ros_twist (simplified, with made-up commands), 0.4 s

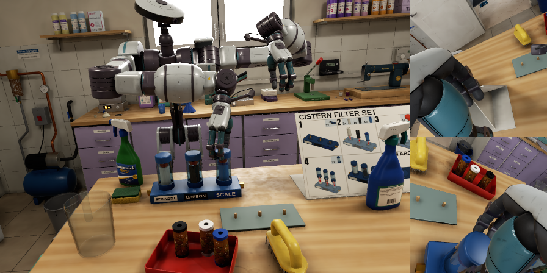R 665 219 159, 0 0 -100, 91 -42 0, 51, tips 18 22 153, 31 94 155, 5 92 155. L 506 458 352, 0 0 -100, -96 -27 0, 46, tips 21 -25 153, 30 -91 155, 6 -91 155. Base. Camera 1613 166 522, -95 0 -31, 2 100 -7

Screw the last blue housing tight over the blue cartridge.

right_twist: {linear: {x: -0.001, y: 0.001, z: 0.019}, angular: {x: 0.00, y: 0.00, z: 0.00}}
right_gripper: {position: 0.060}
right_thumb: {thumb_x: 0.002, thumb_y: -0.017, thumb_z: 0.000}
right_index: {index_x: -0.002, index_y: 0.016, index_z: 0.000}
right_middle: {middle_x: -0.001, middle_y: 0.019, middle_z: 0.001}
left_twist: {linear: {x: 0.000, y: 0.000, z: 0.000}, angular: {x: 0.00, y: 0.00, z: 0.00}}
left_gripper: {position: 0.046}
left_thumb: {thumb_x: 0.000, thumb_y: 0.000, thumb_z: 0.000}
left_index: {index_x: 0.000, index_y: 0.000, index_z: 0.000}
left_middle: {middle_x: 0.000, middle_y: 0.000, middle_z: 0.000}
cmd_vel: {linear: {x: 0.000, y: 0.000}, angular: {z: 0.000}}
